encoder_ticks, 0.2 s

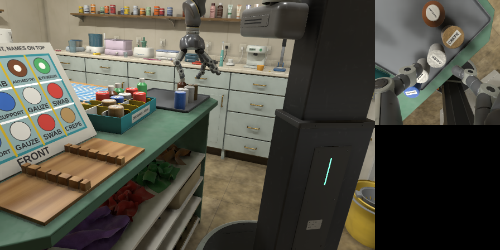R joints -35 44 -5 110 0 31 101, 493 255 937, 0 0 -100, 8 -100 0, 54, tips 0 -40 175, 30 124 157, 0 38 178, -30 124 157. Torso joints 911. Base. Camera -705 506 1109, 93 -19 -33, -19 -98 5
1649,2546,1987,3304,2051,2396,3201,54,0,-40,175,30,124,157,0,38,178,-30,124,157,911,0,0,2048

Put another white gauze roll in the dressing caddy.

1647,2551,1987,3303,2052,2391,3203,55,0,-40,175,30,124,157,0,37,178,-30,124,157,911,0,0,2048
